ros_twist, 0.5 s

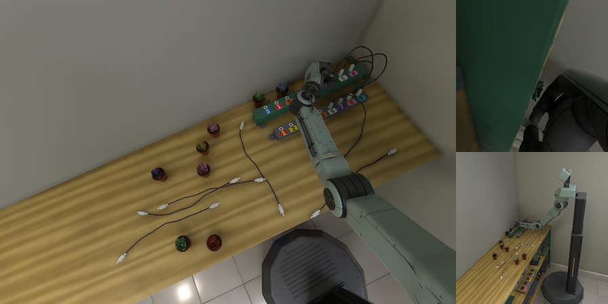R 742 -398 78, -14 -93 -33, 99 -15 0, 0, tips 24 44 129, 24 69 132, 8 55 75, -14 52 67. Base. Camera 347 191 840, 38 -8 -92, -45 -88 -11

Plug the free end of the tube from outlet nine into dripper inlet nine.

twist: {linear: {x: -0.002, y: 0.001, z: -0.016}, angular: {x: 0.00, y: 0.00, z: 0.00}}
gripper: {position: 0.000}
thumb: {thumb_x: 0.000, thumb_y: 0.000, thumb_z: 0.000}
index: {index_x: 0.000, index_y: 0.000, index_z: 0.000}
middle: {middle_x: 0.000, middle_y: 0.000, middle_z: 0.000}
ring: {ring_x: 0.000, ring_y: 0.000, ring_z: 0.000}
cmd_vel: {linear: {x: 0.001, y: 0.000}, angular: {z: 0.000}}
